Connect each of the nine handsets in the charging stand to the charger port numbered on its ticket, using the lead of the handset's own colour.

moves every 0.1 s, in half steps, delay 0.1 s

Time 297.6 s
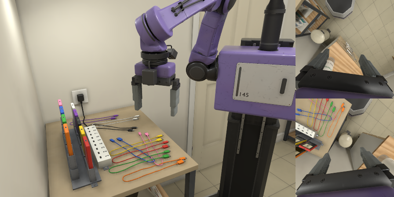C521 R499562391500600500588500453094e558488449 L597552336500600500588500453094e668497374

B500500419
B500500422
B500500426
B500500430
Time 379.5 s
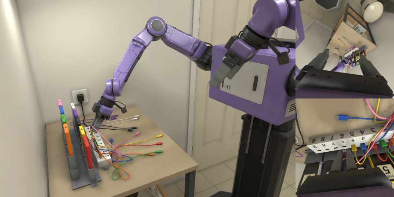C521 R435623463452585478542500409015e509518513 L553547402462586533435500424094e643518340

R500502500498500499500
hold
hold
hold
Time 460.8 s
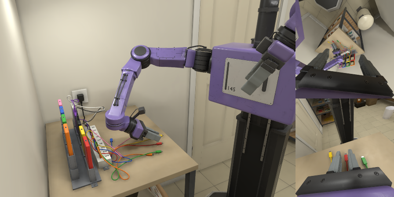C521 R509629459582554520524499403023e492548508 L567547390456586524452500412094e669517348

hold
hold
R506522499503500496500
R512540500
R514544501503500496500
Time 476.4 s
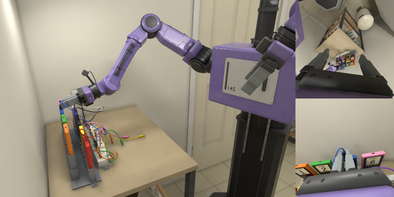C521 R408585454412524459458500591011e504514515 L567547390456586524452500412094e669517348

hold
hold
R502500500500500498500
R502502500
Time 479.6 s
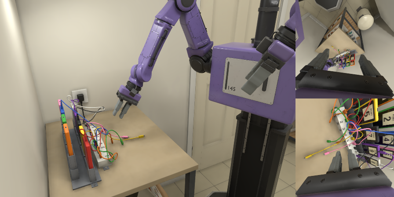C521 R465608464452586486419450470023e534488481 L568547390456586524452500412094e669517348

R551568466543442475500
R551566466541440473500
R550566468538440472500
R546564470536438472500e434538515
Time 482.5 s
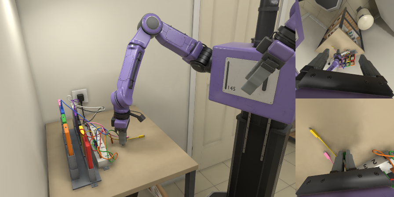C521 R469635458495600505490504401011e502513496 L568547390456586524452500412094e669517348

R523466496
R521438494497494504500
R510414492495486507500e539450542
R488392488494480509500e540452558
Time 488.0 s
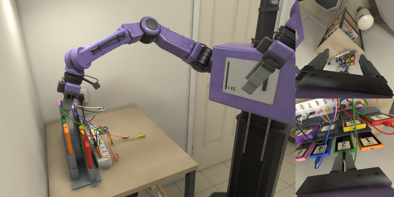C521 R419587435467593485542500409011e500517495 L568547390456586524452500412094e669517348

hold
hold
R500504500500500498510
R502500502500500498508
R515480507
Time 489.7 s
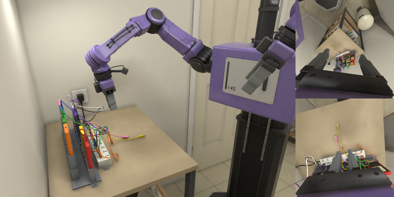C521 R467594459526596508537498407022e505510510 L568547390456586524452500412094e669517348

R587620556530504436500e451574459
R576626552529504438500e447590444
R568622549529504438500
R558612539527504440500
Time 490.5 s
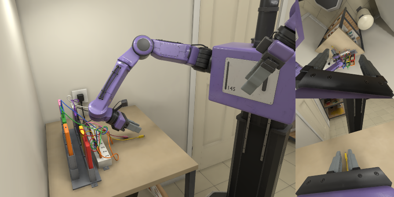C521 R488628473577556530534504406022e493539491 L567547390456586524452500412094e669517348

hold
hold
hold
hold
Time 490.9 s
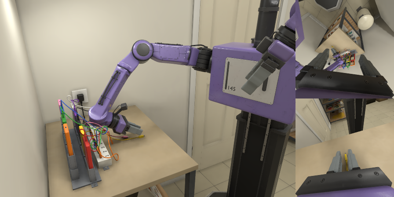C521 R488629473578554531534504406022e493539491 L568547390456586524452500412094e669517348

R504522503497500495500
R507540505493500493500
R509546506493500493500
R505534505
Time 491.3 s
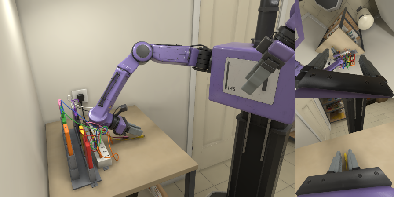C521 R489633474580553530534502406022e492544490 L568547390456586524452500412094e669517348

R502520502
R502508500500500500478
hold
hold
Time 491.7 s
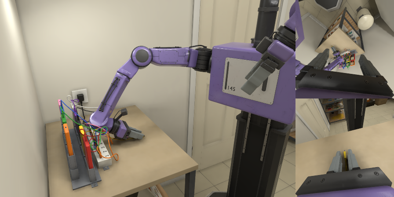C521 R489636474580552529534500406006e492546490 L568547390456586524452500412094e669517348

hold
R500496500
R496480499
R494458499503502505500
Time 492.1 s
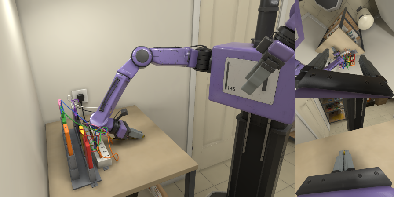C521 R489636474580552529534500406006e492545490 L567547390456586524452500412094e669517348

R490438498515506517500e507438516
R487428496529510532500
R478426488537512543500
R468428476540514548500
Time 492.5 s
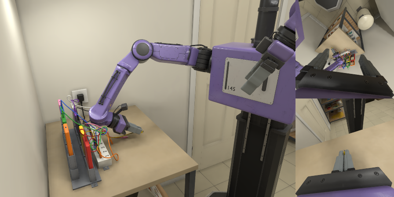C521 R488626474575558531530513405006e494533491 L567547390456586524452500412094e669517348

R454434461540518550500
R444438449537520551500
R437442442535522553500
R434444439533522555500e531466439
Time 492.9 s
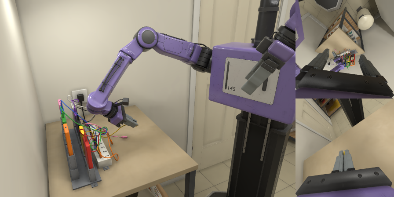C521 R480616467561569539513539409006e499523483 L568547390456586524452500412094e669517348

R434444437529524556500
R432444439527526556500
R432444437524528557500
R430444437522528557500
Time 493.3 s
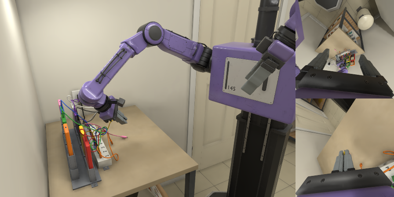C521 R469607457543579544486554417006e505519473 L568547390456586524452500412094e669517348

R430444437520528558500
R430444435516528558500
R430444437514528559500
R430444437512530559500
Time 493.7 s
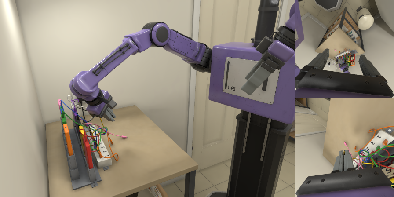C521 R458597447524585547455553428006e509520464 L568547390456586524452500412094e669517348

R430446437507530560500
R428448436505530560500
R431460441502530559500
R436476448500532559500
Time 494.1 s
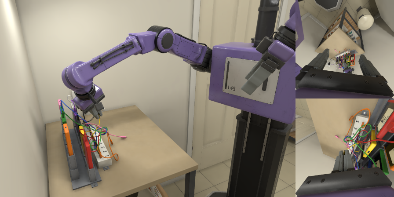C521 R446589437504587549428536441006e512525457 L568547390456586524452500412094e669517348

R442502461495532560500
R450524471494530558500
R460538483494522546500
R474544489497512530500
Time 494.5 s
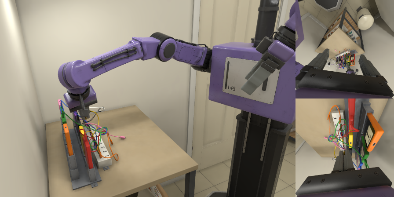C521 R438589430484586548411509455006e514529452 L567547390456586524452500412094e669517348

R485536495
R492522499499502506500
hold
hold
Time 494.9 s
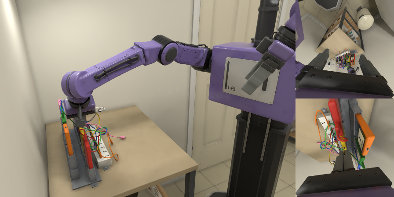C521 R435594429478585548409500458006e514531451 L567547390456586524452500412094e669517348

hold
hold
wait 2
R500496500
R502494498
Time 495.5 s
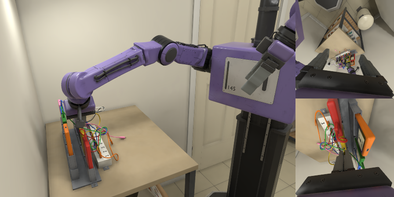C521 R435594429478585548409500458006e514532451 L568547390456586524452500412094e669517348

R503494494
R506498491
R508500487
R509500485
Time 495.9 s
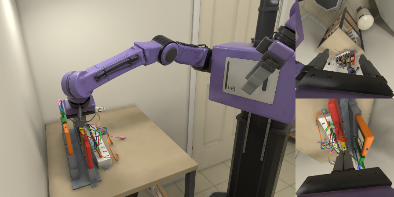C521 R435593428478585548409500458006e514532451 L568547390456586524452500412094e669517348

R509500485
R506502489
R503508494
R500512498
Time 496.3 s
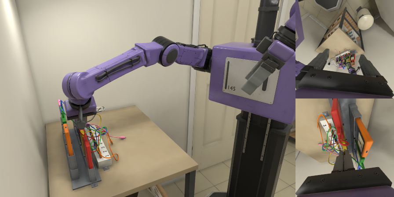C521 R437594426478585548409500458006e514533450 L568547390456586524452500412094e669517348

R500514500
R500514500
R499510504
R497506508
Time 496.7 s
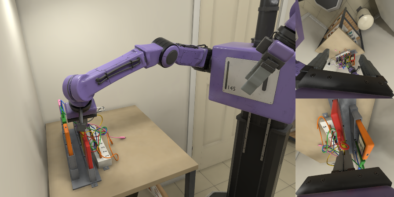C521 R437596426478585548409500458006e514534450 L568547390456586524452500412094e669517348

R496504511
R493502515
R493500515
R493502515
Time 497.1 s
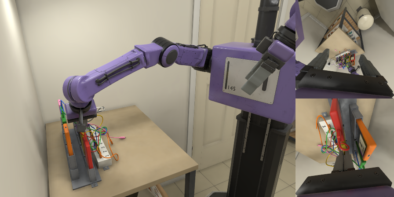C521 R436596428478585548409500458006e514533450 L568547390456586524452500412094e669517348

R494502511
hold
R497504504
R500506502
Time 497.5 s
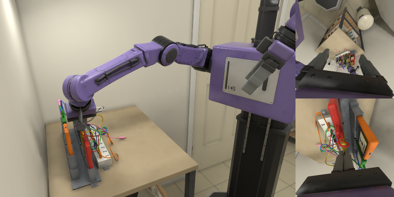C521 R435596429478585548409500458006e514532451 L568547390456586524452500412094e669517348

R500508502
R500512502
R500516502
R500518500
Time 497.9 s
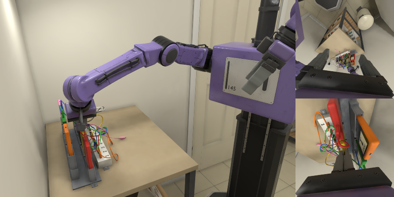C521 R435597429477585548409499458006e514532451 L568547390456586524452500412094e669517348

R500522500
R500524500
R500526500
R500528500
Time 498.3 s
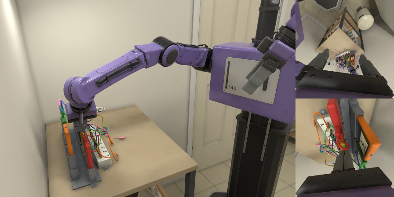C521 R435598429477584549409499458006e514533450 L568547390456586524452500412094e669517348

R496502499500500500500
R498502500498500498500
hold
hold
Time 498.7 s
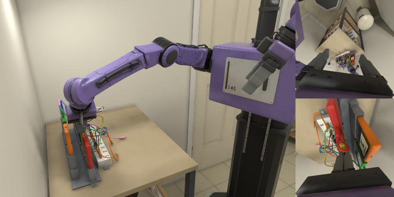C521 R435598429477584548409500458006e514533451 L568547390456586524452500412094e669517348

hold
hold
R502504500
R502506500
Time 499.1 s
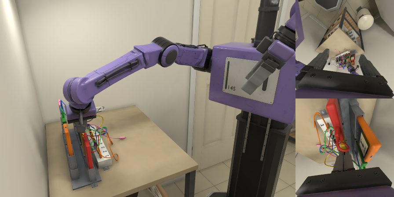C521 R435598429477585548409500458006e514533451 L568547390456586524452500412094e669517348

R502508500
R500508500498500498500
hold
hold
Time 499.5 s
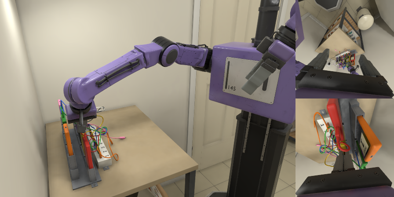C521 R435598429477585548409500458006e514533451 L568547390456586524452500412094e669517348

R500508500
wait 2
R500504500500502498510
R502498498500502498508
R513478494
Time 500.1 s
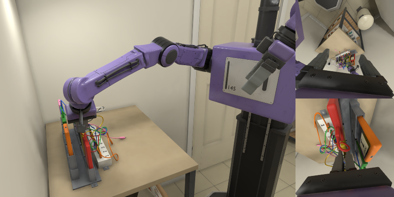C521 R435599429478585548409500458015e514533451 L568547390456586524452500412094e669517348

R526454490498498500500
R544446494498494498500
R558454504497486495500
R573478523496468489500
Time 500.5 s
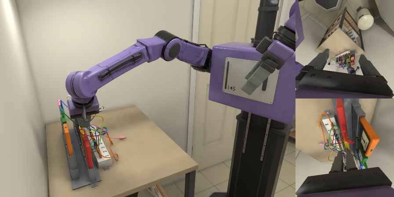C521 R441591428478585547410501456014e519523450 L568547390456586524452500412094e669517348

R586500542493450482500
R597516558494436479500
R604524567492430478500e569382567
R605532572493428481500e557398579
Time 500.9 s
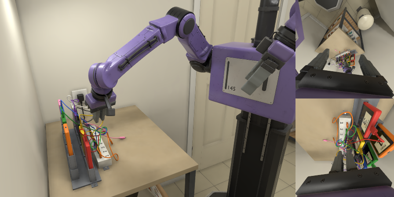C521 R455593436473589536429507430014e532503456 L568547390456586524452500412094e669517348

R599538573493428482509
R578552573495428485500
R556566573496426487500
R529584574496426489500
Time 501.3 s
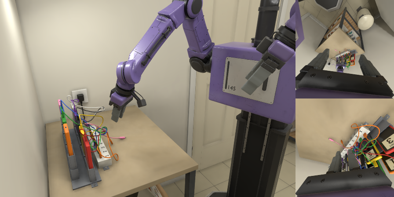C521 R468600448469593521464508407023e537491469 L568547390456586524452500412094e669517348

R509596573497426491500
R497604575497426495500
R491604572496424499500
R487600563497424504500
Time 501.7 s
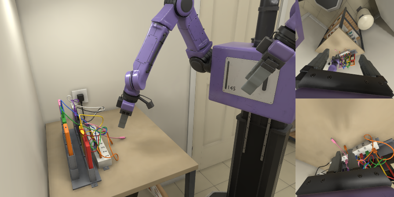C521 R469616460467594505505508400023e528493475 L567547390456586524452500412094e669517348

R479590549497426506500
R469576523499426508500
R461560503498430510500e452556473
R467538494500450510500e470542474
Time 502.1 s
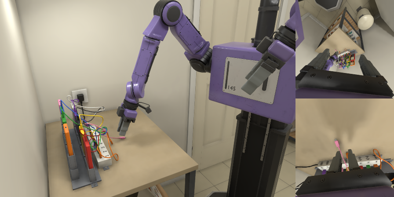C521 R464629465464593489545507411023e518502473 L568547390456586524452500412094e669517348

R481520494499472506500e485524481
hold
hold
hold
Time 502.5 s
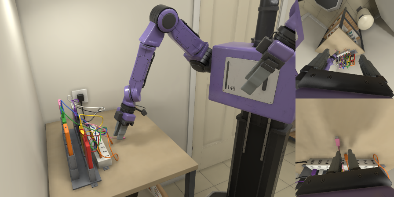C521 R462632465464592484556508417023e516505471 L568547390456586524452500412094e669517348

hold
R498500500
hold
R489504492502504500500
R473514481506510499500
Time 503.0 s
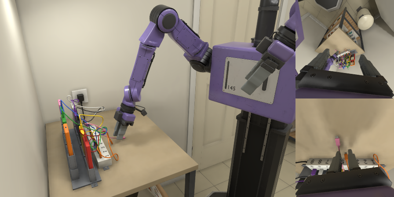C521 R462632464464592485556508417023e516505471 L568547390456586524452500412094e669517348

R464522475506512499500
R467520480
R480514486
R491506494502502500500
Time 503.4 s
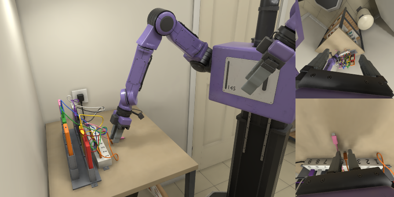C521 R457635461463592489551510415023e513509471 L567547390456586524452500412094e669517348

hold
hold
hold
R498500500500500500477
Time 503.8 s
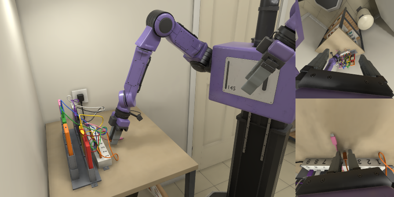C521 R456635461463592490551511415023e513509471 L568547390456586524452500412094e669517348

hold
hold
hold
R504496501
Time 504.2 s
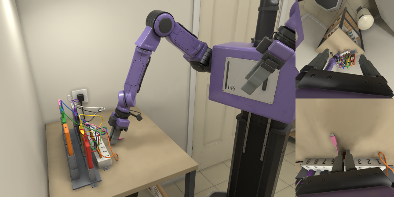C521 R456635461463592490551511415011e512509471 L568547390456586524452500412094e669517348

R513482506
R521464510
R523436506497502504500
R519414495493502507500
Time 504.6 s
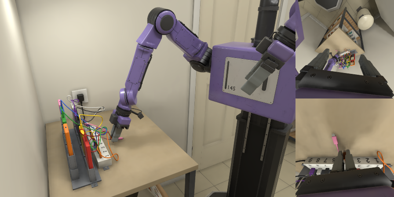C521 R458631462463592490551511414011e516504472 L567547390456586524452500412094e669517348

R513394474490504510500
R504382454490504512500
R500376435490504512500
R491378423490504512500
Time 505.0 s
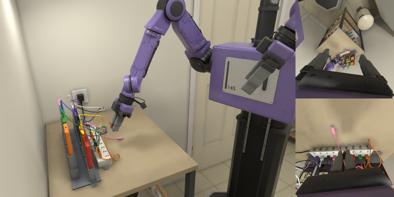C521 R460612456457589486548509413011e526493479 L568547390456586524452500412094e669517348

R476384417488504510500e530466560
R459394411488504510500e509484550
R439402408488504510500e487500536
R423410407488502512500e475512516
